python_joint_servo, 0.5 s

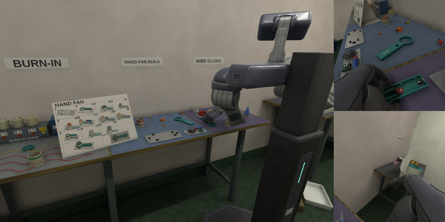R joints 96 75 -44 127 44 -105 75, 354 -492 333, 50 -14 -85, 26 -91 31, 96, tips 15 -12 123, 21 106 124, 4 106 125, -13 107 122, -28 104 102. L joints -58 58 32 37 -69 -95 134, 545 -80 14, 43 -2 -90, -4 -100 1, 28, tips 16 -17 124, 15 -75 125, 6 -44 74, -10 -40 67, -21 -39 60. Torso joints 535. Base. Camera -489 742 533, 86 -39 -32, -41 -91 1
right.servo_j([1.679, 1.304, -0.771, 2.224, 0.770, -1.839, 1.313])
right.gripper.move(0.096)
right.move_thumb(0.015, -0.012, 0.123)
right.move_index(0.021, 0.106, 0.124)
right.move_middle(0.004, 0.106, 0.125)
right.move_ring(-0.013, 0.107, 0.122)
right.move_little(-0.028, 0.104, 0.102)
left.servo_j([-1.008, 1.006, 0.551, 0.640, -1.211, -1.662, 2.339])
left.gripper.move(0.028)
left.move_thumb(0.016, -0.017, 0.124)
left.move_index(0.015, -0.075, 0.125)
left.move_middle(0.006, -0.044, 0.074)
left.move_ring(-0.010, -0.040, 0.067)
left.move_little(-0.021, -0.039, 0.060)
torso.move(0.535)
base.move(0.000, 0.000, 0.000)

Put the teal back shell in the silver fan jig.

right.servo_j([1.680, 1.306, -0.767, 2.224, 0.773, -1.841, 1.313])
left.servo_j([-1.007, 1.008, 0.548, 0.640, -1.212, -1.672, 2.333])
left.gripper.move(0.018)
left.move_thumb(0.015, -0.024, 0.124)
left.move_index(0.015, -0.071, 0.125)
left.move_middle(0.006, -0.044, 0.075)
left.move_little(-0.021, -0.040, 0.059)
